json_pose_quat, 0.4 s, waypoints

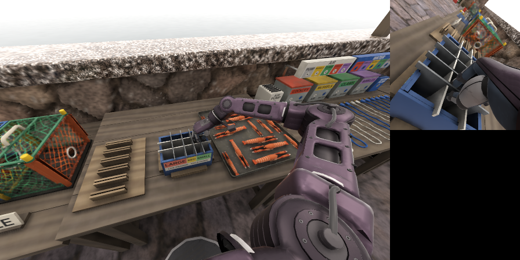R 439 -254 93, 3 10 -99, 34 93 11, 0, tips 12 33 104, 20 42 105, 5 43 105, -9 36 47, -18 35 43. Base. Head -31 44. Camera 121 -45 529, 62 -36 -69, -51 -86 0
{"arm": {"position": [0.439, -0.254, 0.093], "rotation": [0.006, 0.174, 0.983, 0.053], "gripper": 0.000, "thumb": [0.012, 0.033, 0.104], "index": [0.020, 0.042, 0.105], "middle": [0.005, 0.043, 0.105], "ring": [-0.009, 0.036, 0.047], "little": [-0.018, 0.035, 0.043]}, "base": [0.000, 0.000, 0.000], "head": [-0.534, 0.766]}

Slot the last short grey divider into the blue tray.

{"arm": {"position": [0.439, -0.254, 0.091], "rotation": [0.009, 0.179, 0.982, 0.056], "gripper": 0.005, "thumb": [0.012, 0.027, 0.104], "index": [0.020, 0.047, 0.107], "middle": [0.005, 0.048, 0.105], "little": [-0.017, 0.034, 0.044]}}
